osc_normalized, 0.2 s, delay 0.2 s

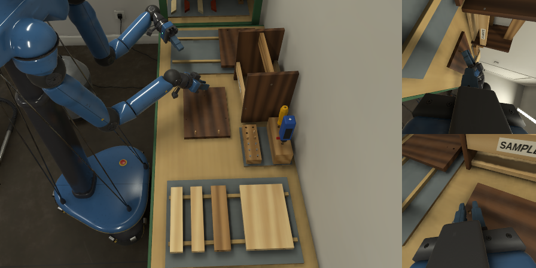R 571 156 56, 62 44 -65, 59 -81 1, 17. L 459 319 144, 58 -74 -34, 21 -27 94, 0. Base. Camera 526 -1026 1278, 1 59 -80, 100 -2 0

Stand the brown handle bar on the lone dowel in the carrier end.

[0.031, -0.273, 0.103, -0.216, -0.080, 0.038, -0.24, 0.000, 0.000, 0.000, 0.000, 0.000, 0.000, 1.00, 0.000, 0.000, 0.000]
